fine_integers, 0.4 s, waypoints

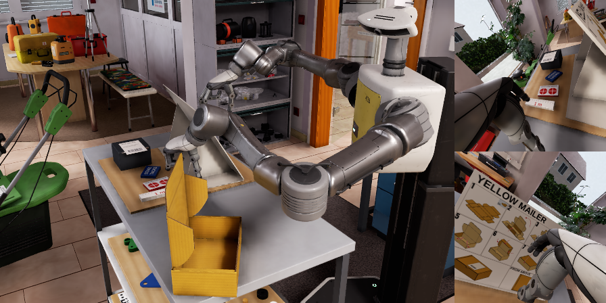R 576 -235 207, 7 1 -100, 99 14 7, 74, tips 11 6 134, 26 97 136, 7 96 135, -11 43 71. L 687 109 127, -1 -19 -98, -92 39 -7, 64, tips 9 5 134, 16 -102 137, 7 -47 80, -11 -43 71. Base. Camera 572 1304 692, -2 -92 -39, -100 3 -2
57559,-23520,20703,20271,23380,767,7437,1126,589,13395,2558,9654,13565,677,9637,13516,-1080,4308,7088,68706,10947,12706,16549,-25258,2342,6376,940,532,13431,1641,-10231,13698,730,-4696,8020,-1056,-4325,7103,0,0,0

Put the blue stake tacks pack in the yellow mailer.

57561,-23533,20698,20268,23381,785,7473,1170,561,13397,2556,9672,13564,673,9620,13518,-1081,4358,7064,76818,4694,10928,17177,-22956,3887,6024,1027,99,13393,1636,-10046,13577,675,-4678,8031,-1056,-4325,7204,-21,15,-4
